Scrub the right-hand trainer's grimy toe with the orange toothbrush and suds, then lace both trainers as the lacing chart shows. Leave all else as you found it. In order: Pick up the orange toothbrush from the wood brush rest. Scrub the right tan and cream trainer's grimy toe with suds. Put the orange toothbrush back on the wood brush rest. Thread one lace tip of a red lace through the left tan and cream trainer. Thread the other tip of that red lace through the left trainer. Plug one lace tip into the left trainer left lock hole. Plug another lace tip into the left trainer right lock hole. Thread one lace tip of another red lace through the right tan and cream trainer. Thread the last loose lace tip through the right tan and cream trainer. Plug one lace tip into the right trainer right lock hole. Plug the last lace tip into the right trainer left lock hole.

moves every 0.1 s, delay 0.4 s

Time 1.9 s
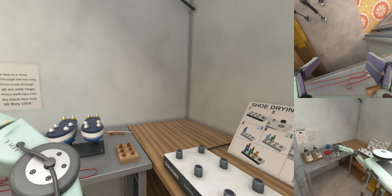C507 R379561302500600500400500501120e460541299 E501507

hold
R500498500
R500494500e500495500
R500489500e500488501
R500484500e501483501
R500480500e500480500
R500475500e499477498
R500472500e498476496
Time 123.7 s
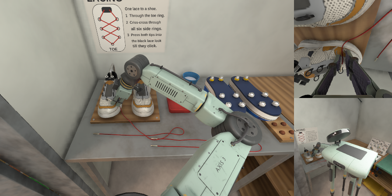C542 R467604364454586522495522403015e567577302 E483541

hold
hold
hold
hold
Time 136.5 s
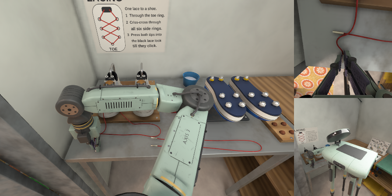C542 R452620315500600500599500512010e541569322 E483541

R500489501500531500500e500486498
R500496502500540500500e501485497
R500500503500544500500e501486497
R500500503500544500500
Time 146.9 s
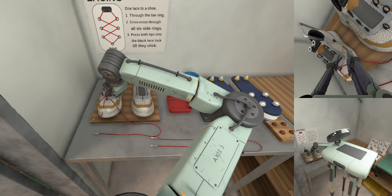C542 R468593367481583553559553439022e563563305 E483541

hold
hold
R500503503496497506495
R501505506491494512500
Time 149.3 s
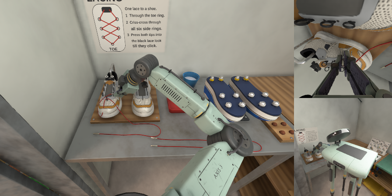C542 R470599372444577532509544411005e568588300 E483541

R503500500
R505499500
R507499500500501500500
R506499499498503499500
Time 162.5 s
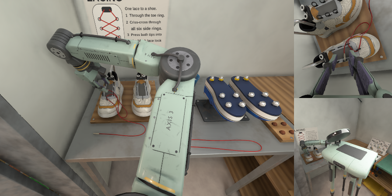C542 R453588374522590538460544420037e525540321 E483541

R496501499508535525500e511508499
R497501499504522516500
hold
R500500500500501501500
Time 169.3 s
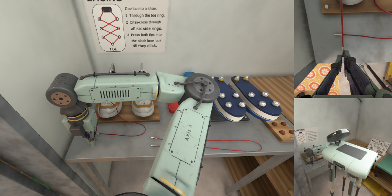C542 R451611313500600501600500501005e541558321 E483541

R500512521500496500500
R500508511501498500500
hold
hold
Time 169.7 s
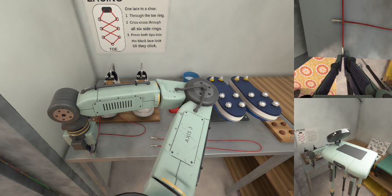C542 R452617309500600500600500508005e542562321 E483541

hold
R500500500500500500510
R500500500500500500506
hold
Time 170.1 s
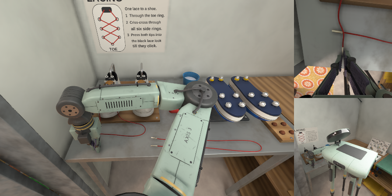C542 R452621314500600500599500512005e542565321 E483541

hold
R500499500500501500524
R499493501500509500500
R499486502500519500500
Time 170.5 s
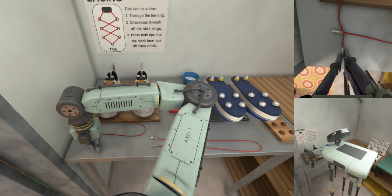C542 R452621314500600500599500512007e542565321 E483541

R500488503500530500500e501486497
R500496504500538500500e502484496
R499500505500543500500e501487497
R499500505500544500500e500488497
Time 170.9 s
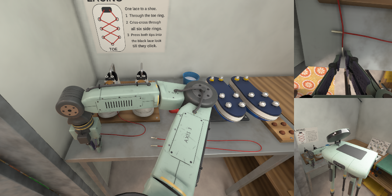C542 R452620314500600500600500507016e542564321 E483541

R500500505500544500500e501487496
R500500505500545500500e500486496
R499500504500545500500e501485496
R499500504500545500500e499485496
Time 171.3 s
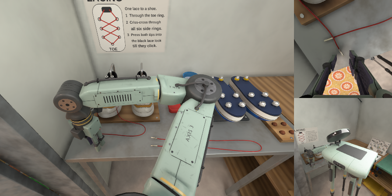C542 R452617316500600500590500455036e542558320 E483541

R499500505500544500500e499486496
R500500505500545500500e500485495
R500500504500544500500e500500500
R499500504500545500500e500505502
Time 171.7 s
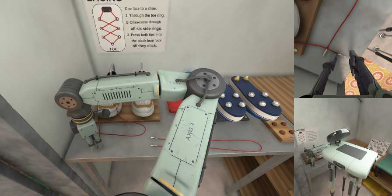C542 R452617318500600500543500410036e542552318 E483541

R499500505500544500500
R500500505501544500500e499499500
R499499504500544500500e500505502
R499500504500545500500
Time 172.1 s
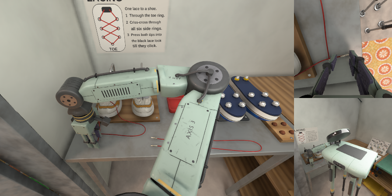C542 R452617320500600500479500402036e541548317 E483541

R500500505500545500500e499496499
R500500504500542500500e500505502
R500500503500528500500e501509503
hold
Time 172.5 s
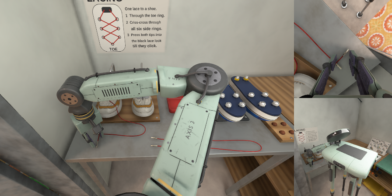C542 R451617322500600500424500435036e541549318 E483541

hold
hold
R499506499500500500479
R499512498
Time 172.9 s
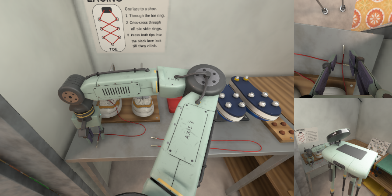C542 R451617324500600500401500487036e541550318 E483541

R500512499
R500509500500500500469
R500505500
hold
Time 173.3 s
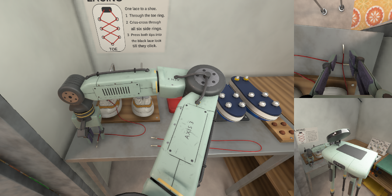C542 R451617324500600500401500488036e541550318 E483541

hold
hold
hold
hold
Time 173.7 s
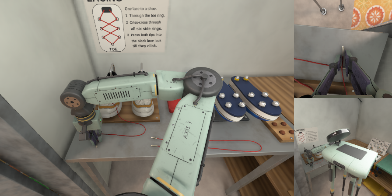C542 R451621323500600500401500488007e541552319 E483541

hold
R500483504500499500500
R499465510500495500500e499485495
R494457524500484500500
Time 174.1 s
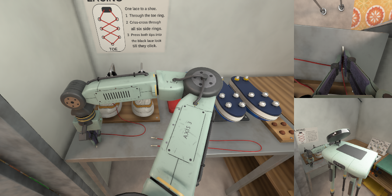C542 R451621323500600500401500488005e541552319 E483541

R490457538500473500500
R487459547500467500500
R487461548501464500500e476498511
R489463550504461501500e477497509
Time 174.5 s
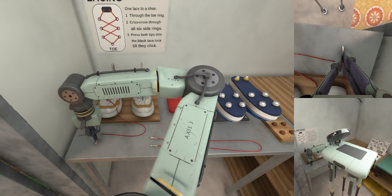C542 R451614325500600500401500485005e541549318 E483541

R492467551507460503500e482499507
R497473552511458505500e495504503
R503479550516457506500e508509500
R507485547520459507500e518513497
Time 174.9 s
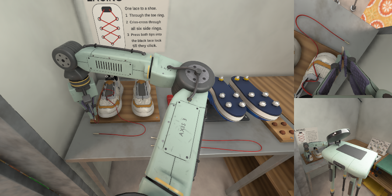C542 R446596343499600499417499444005e533548321 E483541

R511489545523461507500e526517494
R518500535523470507500
R523509524522480507500
R517513514515490506500
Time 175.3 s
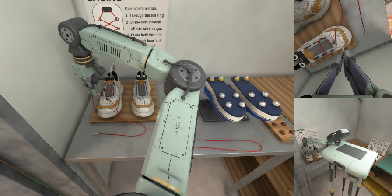C542 R445585364491599511463507407005e530550323 E483541

R507513508507496503500
R500510504
hold
R500500500
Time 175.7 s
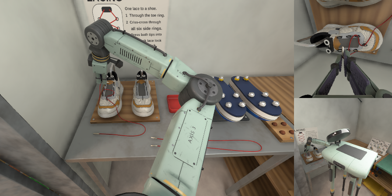C542 R450583378474592530502532405005e544559319 E483541

hold
hold
R503501501
R506502501
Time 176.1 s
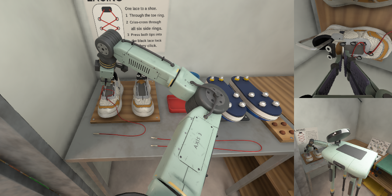C542 R453587381468587538506541409005e548564318 E483541

R507502502
R506501502500500500510
R504501501500500500504
R503499499501498500540
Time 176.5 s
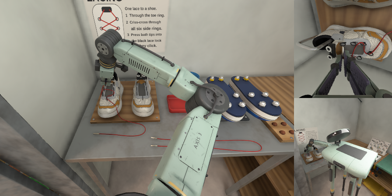C542 R453587381468587538506541409005e548564317 E483541

R504493496504493496538e504492496
R507487494508486490500e505485494
R507490494513475482500e503485495
R506497497517468477500e502488496
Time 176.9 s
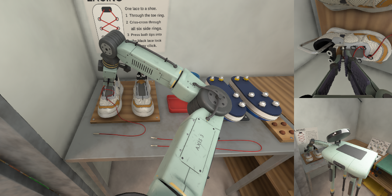C542 R456588382468587538506541409010e550565317 E483541

R505501499517465474500e502488496
R505501498517464473500e501485495
R505501498515465472500e501484495
R505501498514465470500e500483495
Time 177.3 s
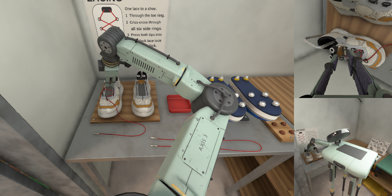C542 R459584380472587541532549419033e551561315 E483541

R504501498513465469500e499483495
R504501498512468471500e499484495
R503499499507480481500
hold
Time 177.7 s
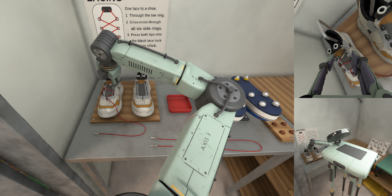C542 R461585379482584551583541462048e552555313 E483541

R500501501500499499500
hold
R500500500
R500501500
